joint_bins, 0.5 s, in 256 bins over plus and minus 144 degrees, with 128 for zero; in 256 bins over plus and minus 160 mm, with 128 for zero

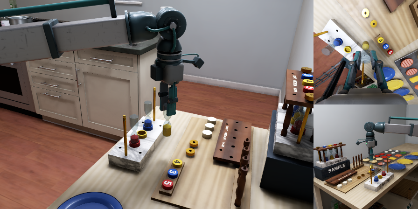R joints -31 97 148 148 0 -97 -23, 695 388 167, 1 0 -100, 81 -59 1, 25. Torso joints 692. Base. Camera 936 -220 488, -37 82 -43, 91 42 1

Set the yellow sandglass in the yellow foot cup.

124 127 108 108 128 129 132 55 128 128 128 128
